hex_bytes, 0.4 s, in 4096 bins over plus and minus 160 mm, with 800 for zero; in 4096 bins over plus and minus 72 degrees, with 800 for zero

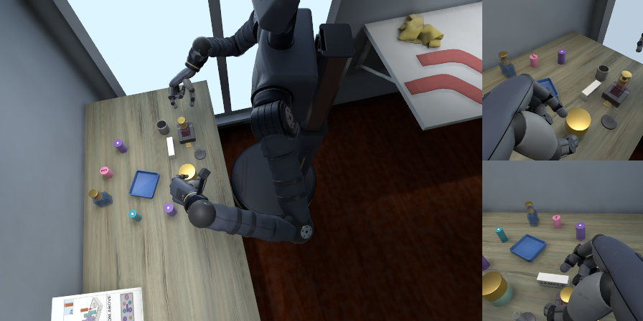R -253 895 669, 8 73 -67, -99 0 -12, 30, tips 15 16 124, 15 78 125, 6 44 74, -10 41 66, -22 39 59. L -192 872 351, 16 78 61, 97 0 -26, 15, tips 15 -26 124, 15 -68 126, 6 -44 74, -10 -40 66, -21 -39 59. Base. Camera 1107, -3 90 43, 100 3 0

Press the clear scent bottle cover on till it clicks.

done
